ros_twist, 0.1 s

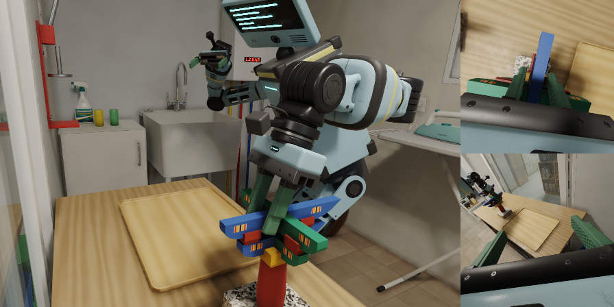R 421 -56 1193, 41 85 -33, 90 -44 -4, 110. L 391 777 964, 32 11 -94, 34 -94 1, 36. Base. Camera 507 1177 1179, -15 -95 -27, -99 15 4

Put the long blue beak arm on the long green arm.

right_twist: {linear: {x: 0.000, y: 0.000, z: 0.000}, angular: {x: 0.00, y: 0.00, z: 0.00}}
right_gripper: {position: 0.110}
left_twist: {linear: {x: 0.000, y: 0.000, z: 0.100}, angular: {x: 0.00, y: 0.00, z: 0.00}}
left_gripper: {position: 0.036}
cmd_vel: {linear: {x: 0.000, y: 0.000}, angular: {z: 0.00}}
